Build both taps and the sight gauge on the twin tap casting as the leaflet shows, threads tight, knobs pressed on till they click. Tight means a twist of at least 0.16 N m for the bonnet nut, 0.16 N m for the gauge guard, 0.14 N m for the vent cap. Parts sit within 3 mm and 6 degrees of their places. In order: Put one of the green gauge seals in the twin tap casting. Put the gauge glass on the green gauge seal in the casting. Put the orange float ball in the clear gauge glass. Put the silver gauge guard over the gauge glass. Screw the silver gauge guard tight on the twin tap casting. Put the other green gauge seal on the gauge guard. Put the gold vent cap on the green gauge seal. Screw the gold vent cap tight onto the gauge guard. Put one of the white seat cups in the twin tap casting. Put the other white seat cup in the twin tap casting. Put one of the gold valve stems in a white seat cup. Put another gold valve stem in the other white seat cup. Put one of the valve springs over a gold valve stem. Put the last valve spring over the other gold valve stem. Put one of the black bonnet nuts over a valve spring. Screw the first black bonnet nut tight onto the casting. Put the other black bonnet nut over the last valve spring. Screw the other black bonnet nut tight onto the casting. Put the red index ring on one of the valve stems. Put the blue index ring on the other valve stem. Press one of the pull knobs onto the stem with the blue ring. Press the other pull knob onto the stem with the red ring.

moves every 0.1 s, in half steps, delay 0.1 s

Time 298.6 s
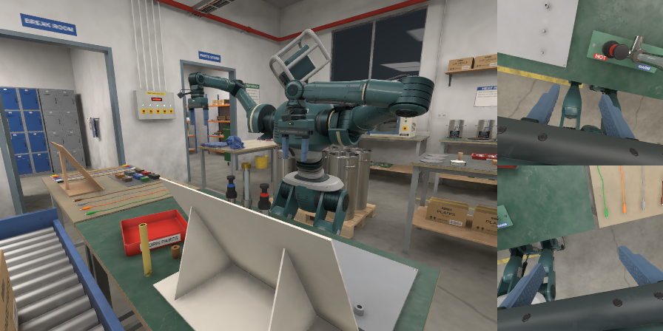C512 R439511554500600501428500569110e486461613 L542536444499600500428499569060e604490405

L530490499
L516496499
L506498501500500498500
hold
hold
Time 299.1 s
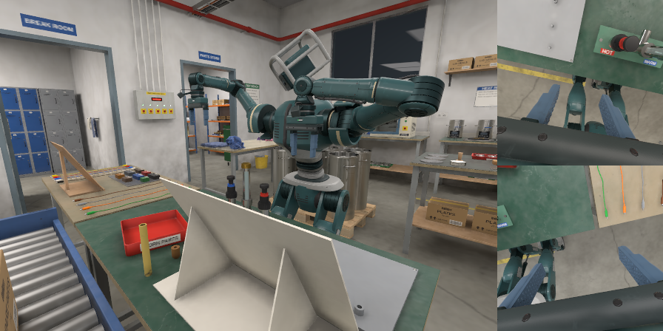C512 R439511554500600501428500569110e486461613 L547533444500600500428500569060e610490406

hold
hold
hold
hold
hold
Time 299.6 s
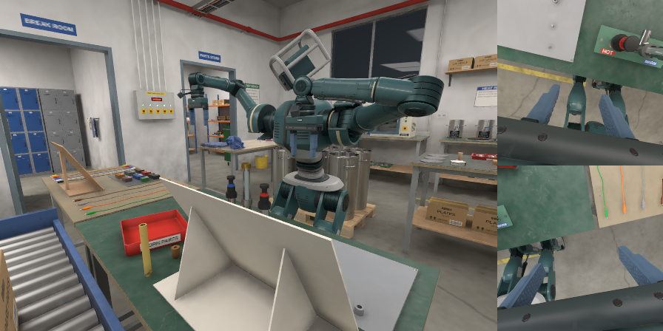C512 R439511554500600501428500569110e486461613 L547533444500600500428500569060e610490406

hold
hold
hold
hold
hold
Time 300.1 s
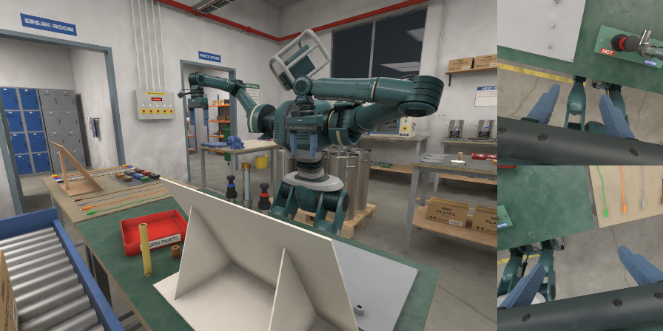C512 R439511554500600501428500569110e486461613 L547534444500600500428500569060e610490406

done
